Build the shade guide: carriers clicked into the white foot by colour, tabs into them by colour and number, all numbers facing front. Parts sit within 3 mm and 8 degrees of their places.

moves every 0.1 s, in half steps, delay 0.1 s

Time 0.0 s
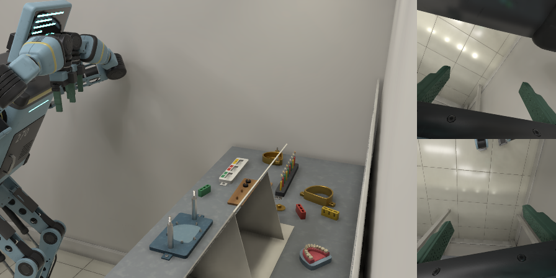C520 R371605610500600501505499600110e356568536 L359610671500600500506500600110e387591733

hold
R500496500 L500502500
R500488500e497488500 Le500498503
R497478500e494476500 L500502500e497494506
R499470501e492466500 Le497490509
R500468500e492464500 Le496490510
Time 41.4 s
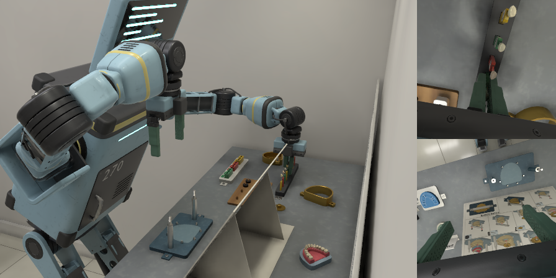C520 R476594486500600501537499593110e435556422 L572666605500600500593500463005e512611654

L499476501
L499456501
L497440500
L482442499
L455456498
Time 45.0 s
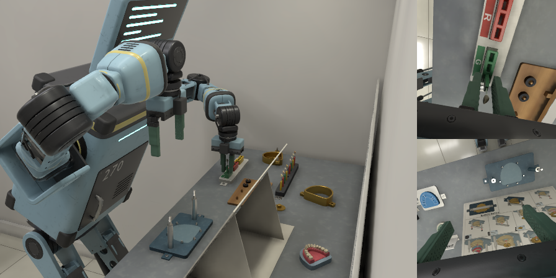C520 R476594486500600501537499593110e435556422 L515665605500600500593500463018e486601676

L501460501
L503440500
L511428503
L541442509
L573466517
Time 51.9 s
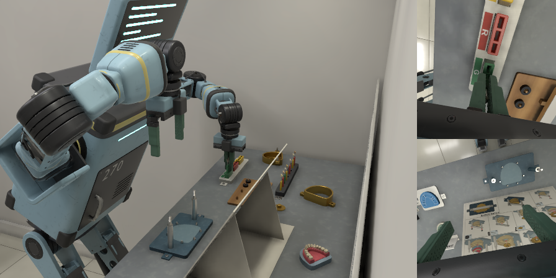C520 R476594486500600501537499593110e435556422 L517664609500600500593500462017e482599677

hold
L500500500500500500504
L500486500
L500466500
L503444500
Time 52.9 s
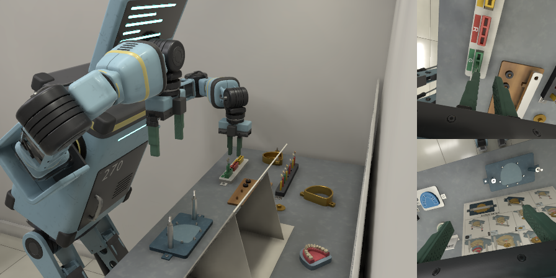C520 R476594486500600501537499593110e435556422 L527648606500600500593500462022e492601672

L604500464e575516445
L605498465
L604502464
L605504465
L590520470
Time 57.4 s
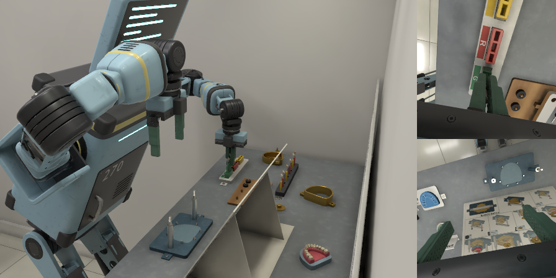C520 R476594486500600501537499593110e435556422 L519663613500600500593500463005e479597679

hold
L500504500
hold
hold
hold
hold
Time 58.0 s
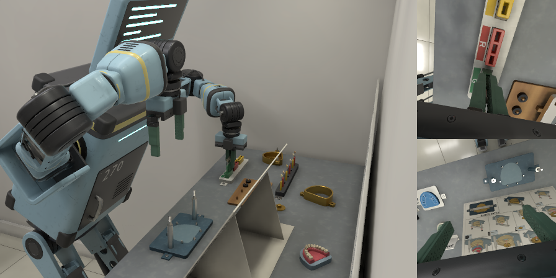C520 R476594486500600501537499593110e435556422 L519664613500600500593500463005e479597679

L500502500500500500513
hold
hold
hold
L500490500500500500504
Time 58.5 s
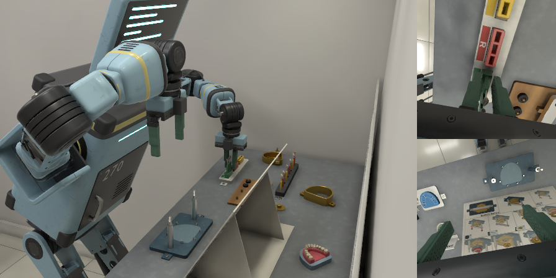C520 R476594486500600501537499593110e435556422 L519664614500600500593500463018e479597679

L500474500
L500454500
L503434500
L517434505
L543450513
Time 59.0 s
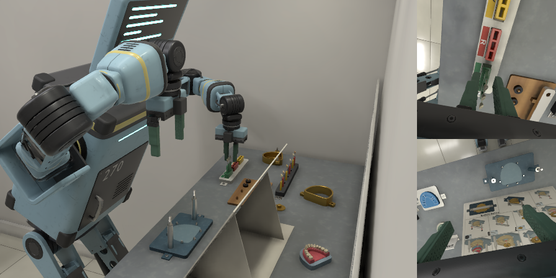C520 R476594486500600501537499593110e435556422 L519655614500600500593500463022e478596679

L570472520
L587490525
L597498529
L598500530
L600502529
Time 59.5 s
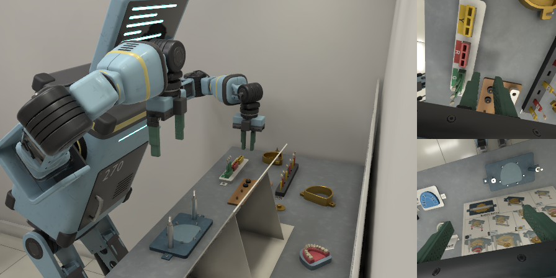C520 R476594486500600501537499593110e435556422 L541648620500600500593500463022e488600674

L598502527e550510471
L600502529e549510466
L600498529
L597504529
L597506529
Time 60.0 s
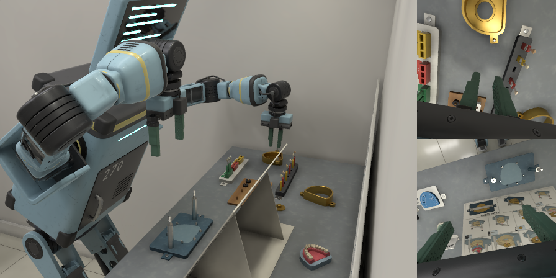C520 R476594486500600501537500593110e435556422 L567648627500600500593500463022e502604664

L581522525
L558544517
L534562511
L514570505
L503562503
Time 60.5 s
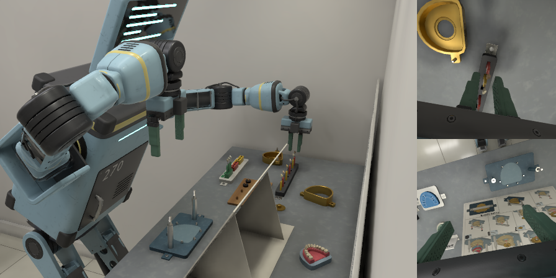C520 R476594486500600501537499593110e435556422 L583658632500600500593500463022e510608656

L499544501
L500524500
L500510500
hold
hold
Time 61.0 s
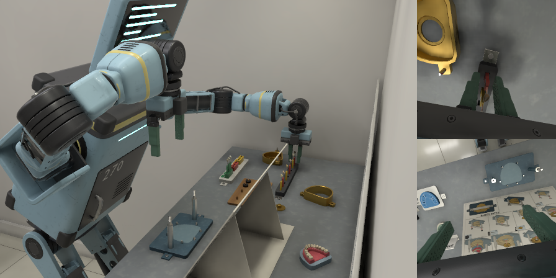C520 R476594486500600501537499593110e435556422 L583666632500600500593500463022e509610656

hold
L500500500500500500478
hold
hold
hold
hold
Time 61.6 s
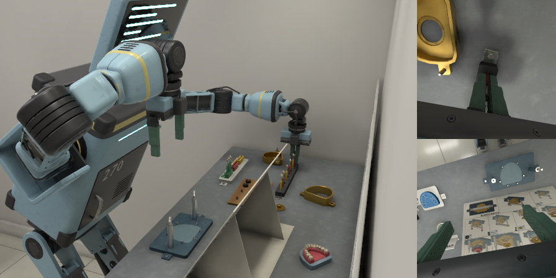C520 R476594486500600501537499593110e435556422 L583666632500600500593500463005e509610656

hold
L500490500
L500472500
L500452500
L496440499
L476444496
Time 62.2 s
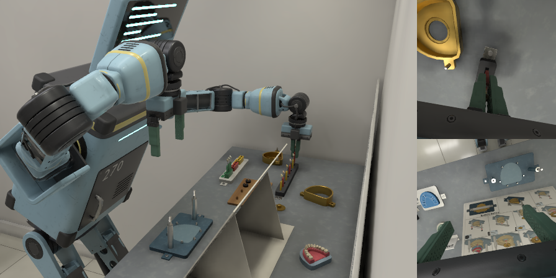C520 R476594486500600501537499593110e435556422 L583659632501600500593499463005e509609657

L445456489
L416472484
L401488482
L393498481
L391500478
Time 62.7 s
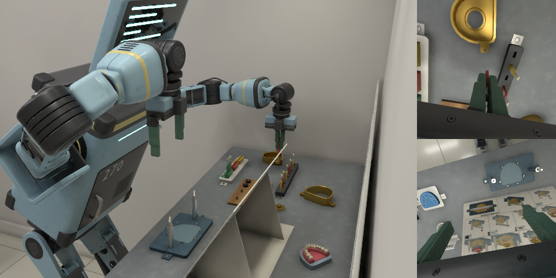C520 R476594486500600501537499593110e435556422 L564651629501600501593499463005e499604667

L392500477
L392502477
L392504480
L393504481
L406510482e450486521
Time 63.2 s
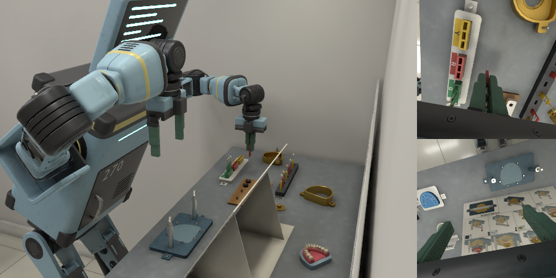C520 R476594486500600501537499593110e435556422 L532651623501600501593499463005e478596679

L429518485e462492514
L457522490
L482528496
L496522499
hold
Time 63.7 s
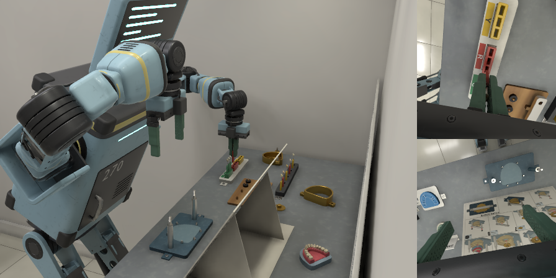C520 R476594486500600501537499593110e435556422 L522657621500600500593500463005e473594681

L500502500
hold
hold
L503510500
L501518499
L500524500
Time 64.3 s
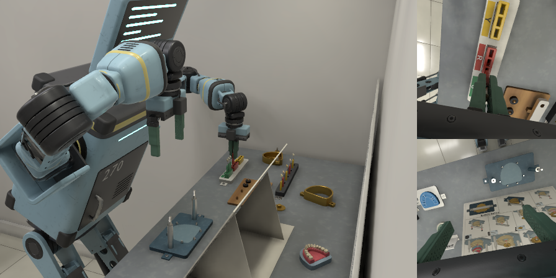C520 R476594486500600501537499593110e435556422 L522659620500600500593500463005e474595680

L500526500
L500524500
L500520500
L500512500
hold
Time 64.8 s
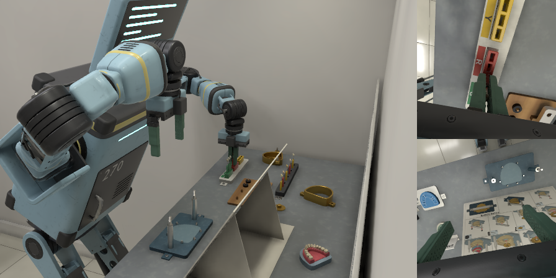C520 R476594486500600501537499593110e435556422 L522664620500600500593500463005e474595680

hold
L500504500500500500513
hold
hold
hold
L501496499500500500504
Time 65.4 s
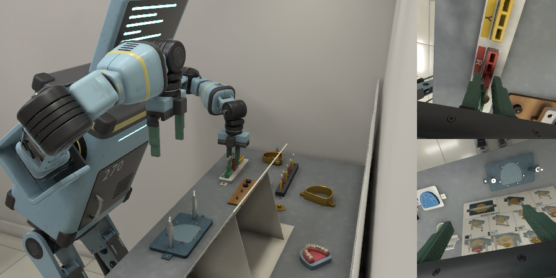C520 R476594486500600501537499593110e435556422 L522664620500600500593500463018e474595680

L501482499
L500464500
L501436499
L507418493
L525430480
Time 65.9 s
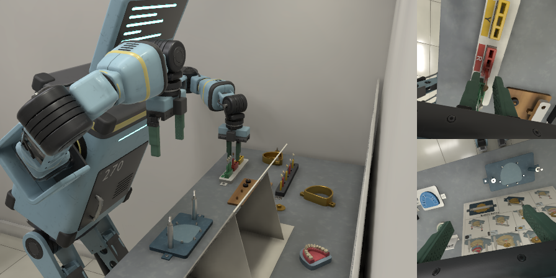C520 R476594486500600501537499593110e435556422 L522654620500600500593500463022e474594680

L544454462
L564478448
L578494439
L582500434e593530443
L581500433e586524436
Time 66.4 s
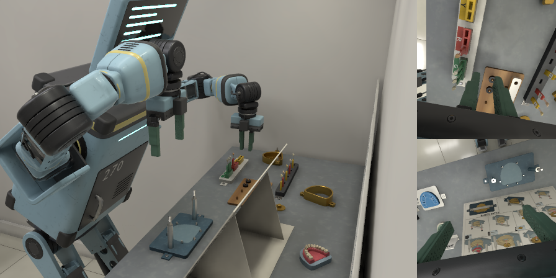C520 R476594486500600501537500593110e435556422 L535645610500600500593500463022e491601672

L579498435
L579502435500502500500
L576508437
L571518443
L553542459
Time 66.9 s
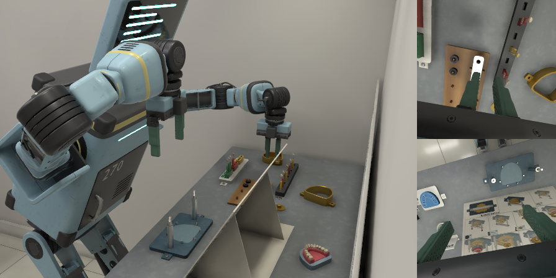C520 R476594486500600501537500593110e435556422 L559646590499600500593501462022e515608650

L532568475
L514578491
L504572498
L501554501
L499536501
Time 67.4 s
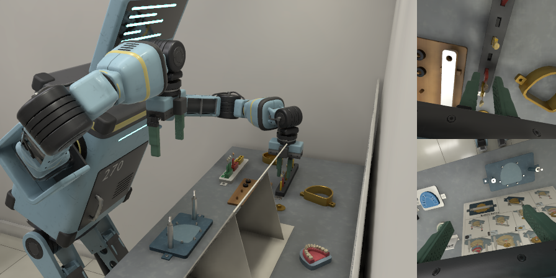C520 R476594486500600501537500593110e435556422 L565662586499600500593501462022e517613646

L499516501
hold
hold
hold
L500500500500500500478
hold
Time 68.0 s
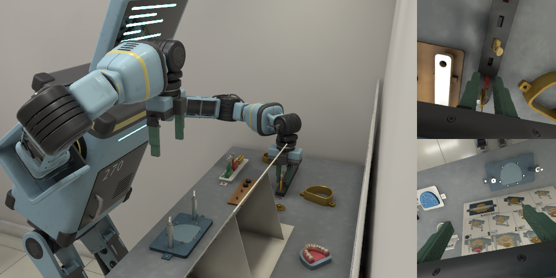C520 R476594486500600501537499593110e435556422 L565666586500600500593500462022e516615646

hold
hold
hold
hold
L500490500
L500474500
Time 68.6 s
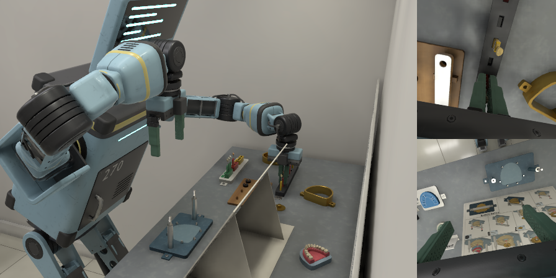C520 R476594486500600501537499593110e435556422 L565666586500600500593500462005e516615646

L500456500e503478503
L499442501
L486442514
L465454533
L446472554
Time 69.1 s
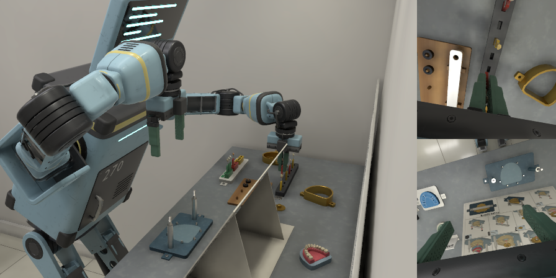C520 R476594486500600501537499593110e435556422 L561653589500600500593500462005e515609650

L434486567
L428494572
L427498574
L425500575
L425502575500498500500
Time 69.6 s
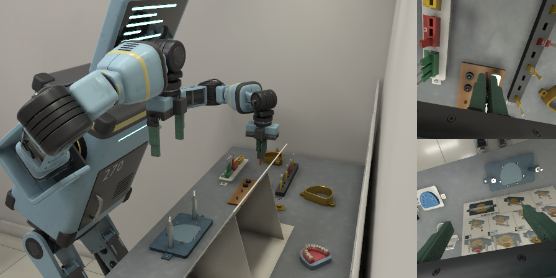C520 R476594486500600501537499593110e435556422 L542651608500600500593500462005e495603670

L428502572
L429504568
L439508558
L454516539
L472522520
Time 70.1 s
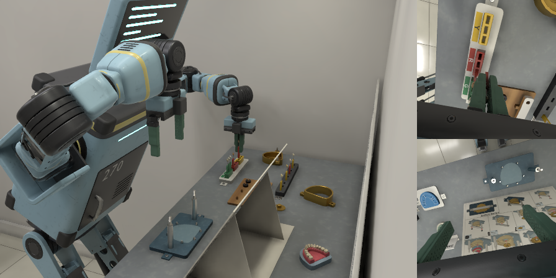C520 R476594486500600501537499593110e435556422 L525653625501600500593499463005e472593681

L490524504
L497520497
L500510497
hold
L500500500
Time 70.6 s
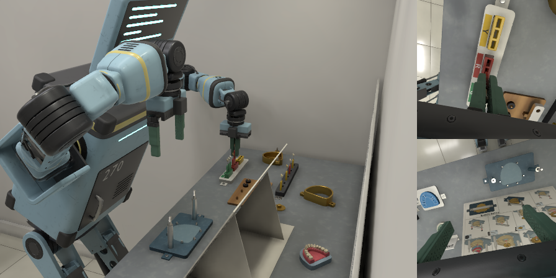C520 R476594486500600501537499593110e435556422 L524657625500600500593500463005e471592681

hold
L501506501
L501514501e503510500
L501520501
L501524501
L499528501
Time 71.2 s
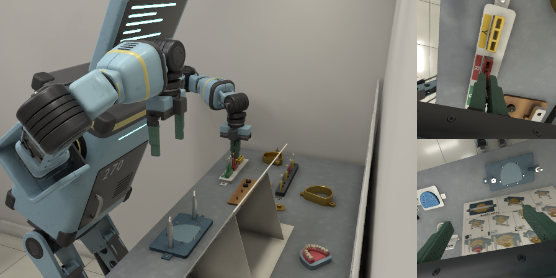C520 R476594486500600501537500593110e435556422 L524661625500600500593500463005e471594681

L500524500
L500516500
hold
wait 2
L500502500500500500513
hold
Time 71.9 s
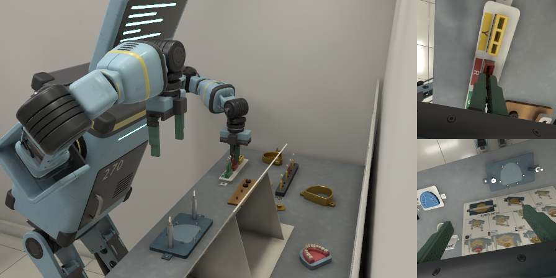C520 R476594486500600501537499593110e435556422 L524664625500600500593500463005e472594681

hold
hold
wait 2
L500496500500500500504
L500480500
L500460500
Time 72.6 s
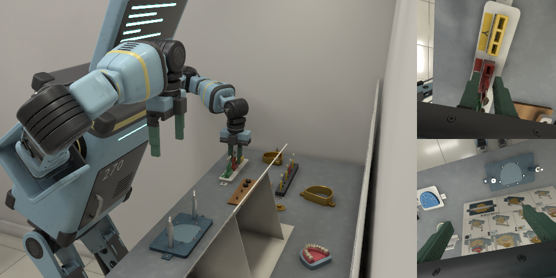C520 R476594486500600501537499593110e435556422 L524664625500600500593500463022e472594681

L504438498
L513428495
L542444488
L573468481
L597488477
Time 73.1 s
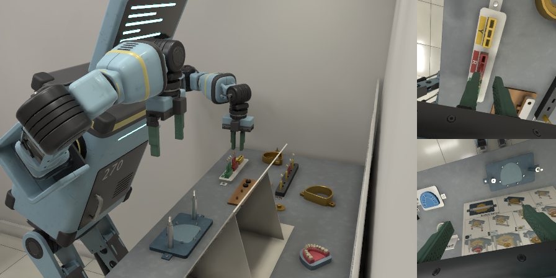C520 R476594486500600501537499593110e435556422 L530649624501600500593499463022e478596679

L607496475
L608500473
L608502473500500500500
L608502473
L604506475
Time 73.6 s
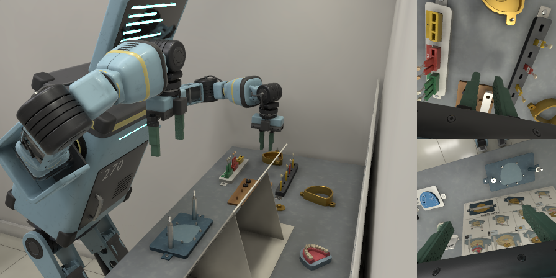C520 R476594486500600501537500593110e435556422 L558648617499600499593500463022e502605664

L586526480e557514444
L563548486
L535568495
L513576501
L503564503
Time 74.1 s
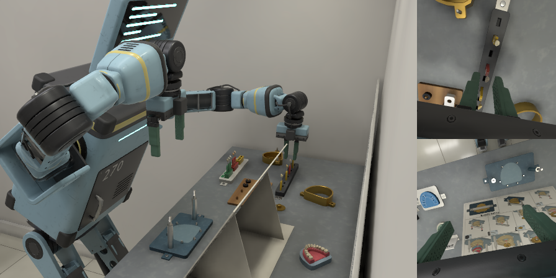C520 R476594486500600501537499593110e435556422 L575657612499600500593500463022e511609655

L500540500
L499520499
L500506500
hold
hold
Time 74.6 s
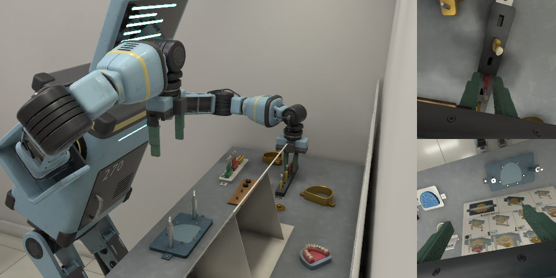C520 R476594486500600501537499593110e435556422 L576666612500600500593500463022e510612655

L499500501500500500478
hold
L500500500
hold
L500498500
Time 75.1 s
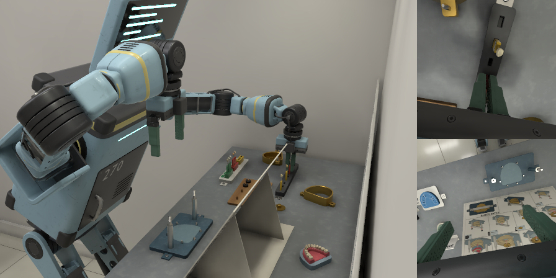C520 R476594486500600501537499593110e435556422 L576666613500600500593500463005e510612655

L500484500
L500468500
L500450500
L494440500
L475448506
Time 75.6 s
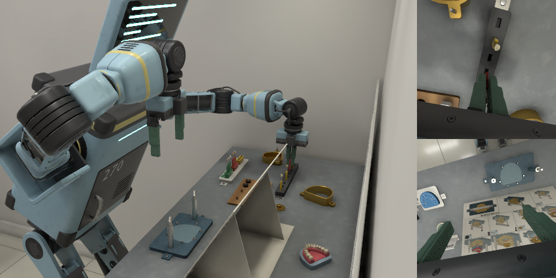C520 R476594486500600501537499593110e435556422 L575657613500600500593500463005e510609655

L451462517
L428478526
L412488529
L404496530
L404500530
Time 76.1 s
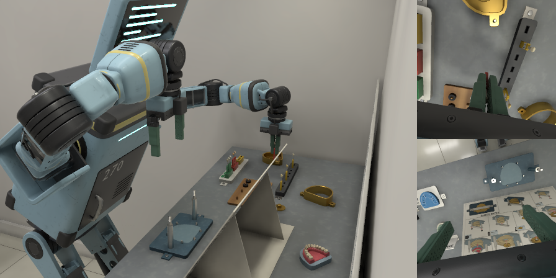C520 R476594486500600501537499593110e435556422 L558651618501600500593499463005e500605666

L406500529
L407502530
L409504532
L414508529e417464532
L434514520e440478520
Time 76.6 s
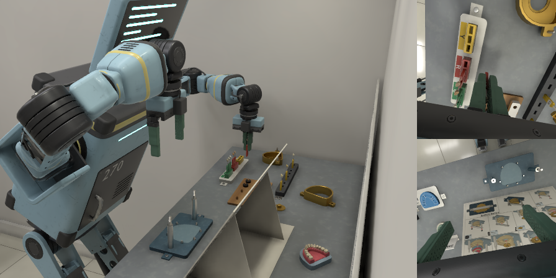C520 R476594486500600501537499593110e435556422 L533651627500600500593500463005e479596679

L458520512
L482522507
L493526504
L500514500
L500504500501500499500
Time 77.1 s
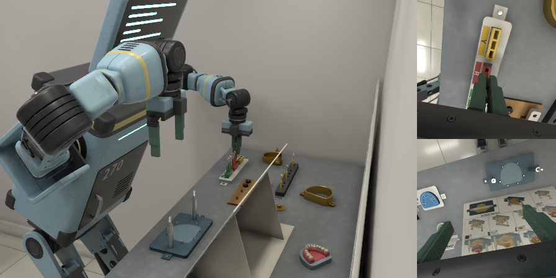C520 R476594486500600501537500593110e435556422 L525657629500600500593500463005e469592682

hold
hold
L500510500
L501518501
L503524500
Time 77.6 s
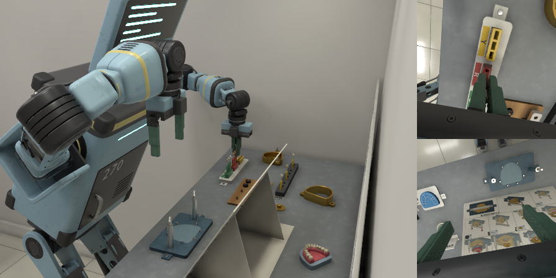C520 R476594486500600501537499593110e435556422 L525659629500600500593500463005e469592682

L501526499
L500524500
L500520500
L500512500
hold
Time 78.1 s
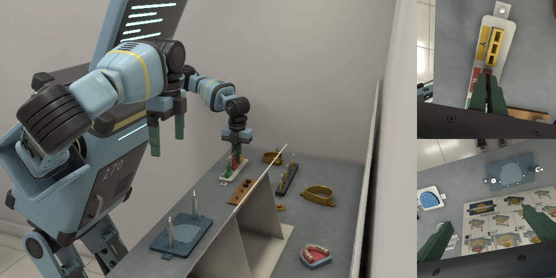C520 R476594486500600501537499593110e435556422 L525664629500600500593500463005e470592681

hold
hold
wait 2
L500502500500500500513
hold
L500502500
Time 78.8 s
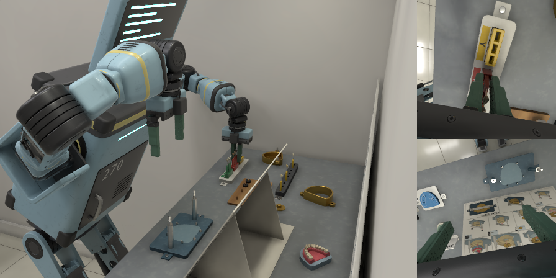C520 R476594486500600501537499593110e435556422 L525664629500600500593500463018e471592681

hold
L500498500500500500504
L500482500
L501462499
L503438497
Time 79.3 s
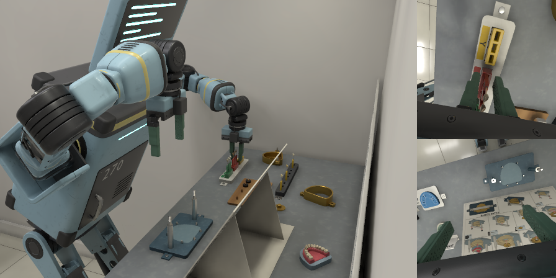C520 R476594486500600501537499593110e435556422 L525662629500600500593500463022e470592681

L510422493
L533432477
L561454456499500501500
L582476443
L591490437
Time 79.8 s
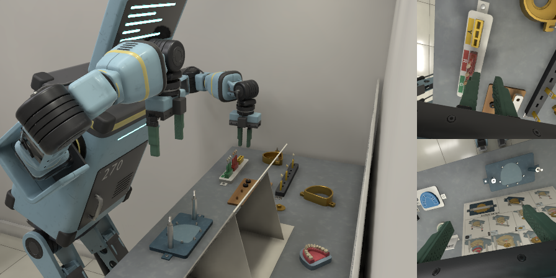C520 R476594486500600501537500593110e435556422 L537646621500600500593500463022e483597677

L592498436
L591500437
L591506437e586528427
L591514440e576520426
L577534449
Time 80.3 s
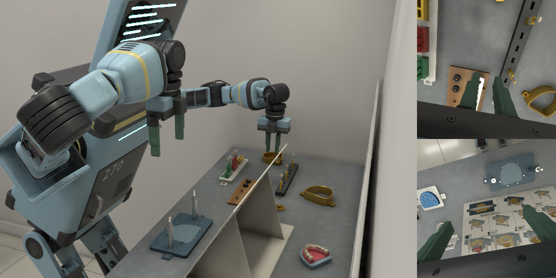C520 R476594486500600501537500593110e435556422 L562646604499600500593501463022e508607658

L559556462
L533576479
L513582495
L501566501
L500542503
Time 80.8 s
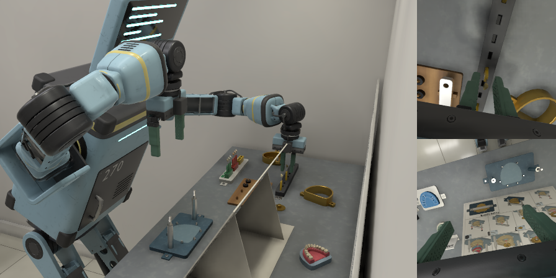C520 R476594486500600501537499593110e435556422 L570663598499600500593501463022e513612651

L500520500
L500508500
hold
hold
L499500501500500500478
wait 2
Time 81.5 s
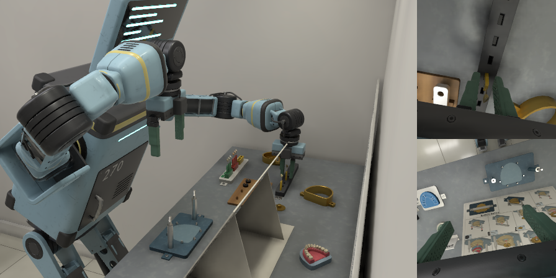C520 R476594486500600501537499593110e435556422 L570666599500600500593500463015e513614651

hold
hold
hold
L500492500
L500476500
L500458500
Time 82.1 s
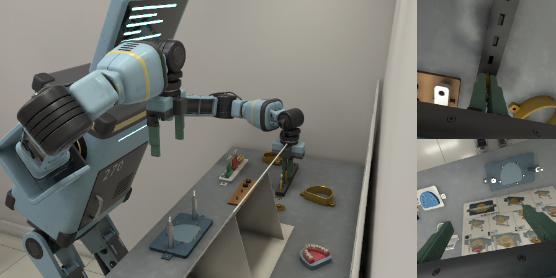C520 R476594486500600501537499593110e435556422 L570664599500600500593500463005e513614651

L500444500
L489444509
L468454528
L449470548
L432484562
